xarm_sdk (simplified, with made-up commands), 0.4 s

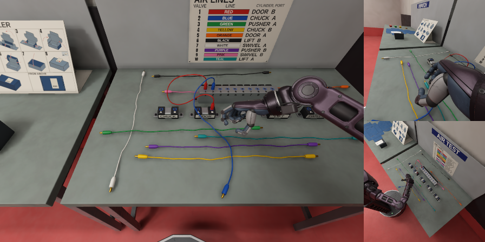R 425 -142 143, -36 40 -84, 70 72 5, 15, tips 14 20 90, 14 58 91, 6 37 62, -9 34 56, -18 33 50. Base. Head 0 50. Camera 128 -2 534, 64 0 -77, 0 -100 0
arm.set_servo_cartesian([425.1, -141.6, 143.0, 176.9, -32.5, 137.4])
arm.set_gripper_position(158)
arm.move_thumb(14.0, 20.1, 90.1)
arm.move_index(14.4, 58.5, 91.4)
arm.move_middle(5.6, 36.7, 62.0)
arm.move_ring(-8.7, 33.7, 55.6)
arm.move_little(-17.7, 32.5, 49.7)
base.move(0.0, 0.0, 0.0)
head.move(0.0, 49.9)

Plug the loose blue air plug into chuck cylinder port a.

arm.set_servo_cartesian([412.8, -143.2, 130.4, 176.9, -31.5, 139.7])
arm.set_gripper_position(160)
arm.move_thumb(14.2, 19.7, 90.0)
arm.move_index(14.1, 58.7, 92.1)
arm.move_middle(5.7, 36.5, 61.6)
arm.move_ring(-8.8, 33.8, 55.6)
arm.move_little(-17.3, 32.4, 49.6)
base.move(-0.1, 0.1, 0.0)
head.move(0.1, 50.0)
